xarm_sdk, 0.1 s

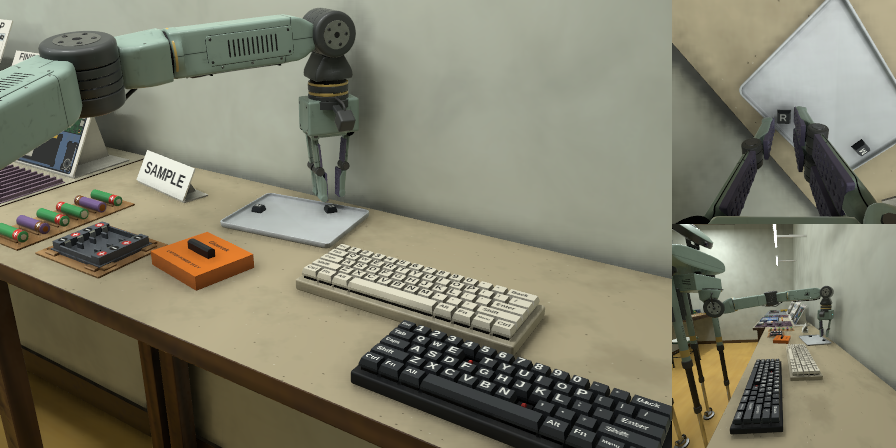R 874 145 48, 0 -1 -100, -94 33 0, 21. Base. Camera 190 -694 436, 59 71 -39, 77 -64 -1
arm.set_servo_cartesian([874.4, 145.3, 48.3, 179.9, -0.6, -109.5])
arm.set_gripper_position(151)
base.move(0.0, 0.0, 0.0)

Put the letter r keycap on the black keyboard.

arm.set_servo_cartesian([874.4, 145.3, 39.3, 179.9, -0.1, -109.9])
base.move(0.0, 0.1, 0.0)
